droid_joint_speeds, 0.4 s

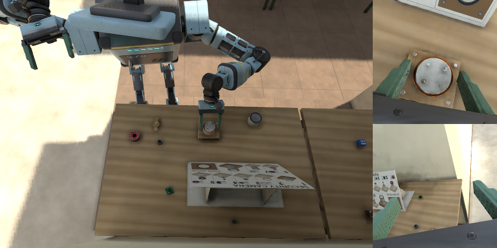R joints 48 112 42 134 -81 62 59, 381 -269 453, 92 22 -33, 19 -98 -10, 110. L joints 87 62 -56 133 -130 83 58, 508 263 76, 62 -6 -78, -9 -100 0, 71. Torso joints 380. Base. Camera 903 77 1016, -40 7 -91, 13 99 2

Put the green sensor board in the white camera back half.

[0.00, 0.00, 0.00, 0.00, 0.00, 0.00, 0.00, 0.00, 0.41, -0.37, 0.12, -0.14, 0.22, 0.51, 0.06, 0.43, 0.000, 0.000, 0.000, 0.000]
